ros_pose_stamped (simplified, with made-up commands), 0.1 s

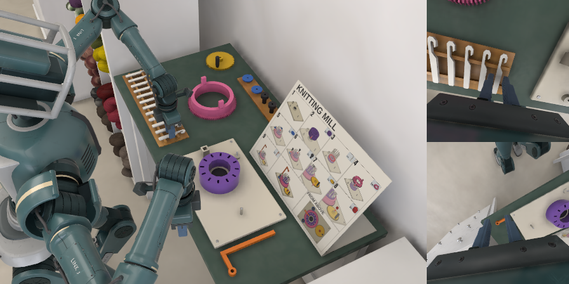R 304 -308 223, 0 1 -100, 23 97 1, 31. L 399 168 32, 0 0 -100, 9 -100 0, 20. Base. Camera 184 -861 1143, 23 63 -74, 94 -34 0
right_pose: {position: {x: 0.3038, y: -0.3076, z: 0.2233}, orientation: {x: -0.114, y: -0.993, z: -0.003, w: 0.002}}
right_gripper: {position: 0.0305}
left_pose: {position: {x: 0.3990, y: 0.1680, z: 0.0319}, orientation: {x: -0.999, y: -0.047, z: -0.002, w: 0.001}}
left_gripper: {position: 0.0197}
base: {forward: 0.0000, left: 0.0000, turn_left: 0.000}

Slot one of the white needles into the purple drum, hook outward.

right_pose: {position: {x: 0.3040, y: -0.3075, z: 0.2234}, orientation: {x: -0.114, y: -0.993, z: -0.003, w: 0.002}}
left_pose: {position: {x: 0.3977, y: 0.1683, z: 0.0223}, orientation: {x: -0.999, y: -0.048, z: -0.003, w: 0.000}}
base: {forward: -0.0001, left: 0.0002, turn_left: 0.000}
